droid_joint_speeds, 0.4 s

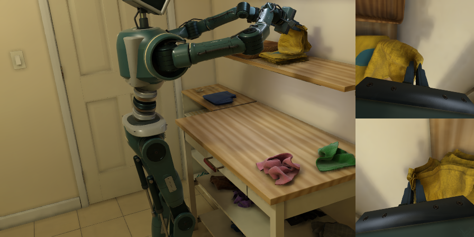R joints 96 29 -79 76 50 -56 -39, 720 -125 1296, 88 16 -44, -44 -1 -90, 8. L joints 94 11 -74 68 40 -61 -34, 715 2 1302, 89 -18 -42, 43 0 90, 7. Torso joints 499. Base. Camera -388 -1562 1524, 30 89 -33, 93 -35 -9

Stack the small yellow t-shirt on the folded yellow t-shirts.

[-0.06, 0.14, 0.00, 0.32, -0.15, -0.07, 0.20, 0.96, -0.07, 0.12, -0.02, 0.34, -0.13, -0.12, 0.19, 0.95, 0.000, 0.000, 0.000, 0.000]
